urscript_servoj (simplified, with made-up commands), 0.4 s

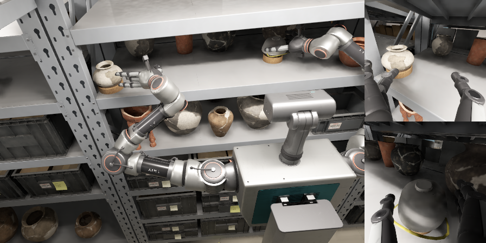R joints 120 48 -76 95 -100 52 -69, 637 -144 1646, 85 48 -20, 51 -84 17, 126, tips 0 -75 145, 23 72 147, 0 71 147, -23 73 147. L joints 105 78 -43 137 53 -106 147, 427 506 1667, 89 43 -12, 43 -90 0, 112, tips 0 66 145, 23 -102 129, 0 -64 147, -23 -102 129. Torso joints 873. Base. Camera -476 343 2118, 77 1 -63, -5 -100 -8
right: servoj([2.0943, 0.8323, -1.3214, 1.6576, -1.7381, 0.9051, -1.2100])
right: rq_move(0)
right: set_thumb([0.000, -0.075, 0.145])
right: set_index([0.023, 0.072, 0.147])
right: set_middle([0.000, 0.071, 0.147])
right: set_ring([-0.023, 0.073, 0.147])
left: servoj([1.8240, 1.3673, -0.7450, 2.3984, 0.9259, -1.8428, 2.5647])
left: rq_move(29)
left: set_thumb([0.000, 0.066, 0.145])
left: set_index([0.023, -0.102, 0.129])
left: set_middle([0.000, -0.064, 0.147])
left: set_ring([-0.023, -0.102, 0.129])
set_torso([0.873])
set_base([0.000, 0.000, 0.0000])

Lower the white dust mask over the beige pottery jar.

right: servoj([2.1582, 0.9784, -1.2868, 1.8225, -1.6661, 0.9808, -1.1797])
right: set_index([0.023, 0.073, 0.146])
right: set_middle([0.000, 0.073, 0.147])
left: servoj([1.8210, 1.3719, -0.7448, 2.4016, 0.9263, -1.8397, 2.5671])
left: rq_move(28)
left: set_middle([0.000, -0.064, 0.146])
set_torso([0.874])
set_base([0.000, 0.000, -0.0001])
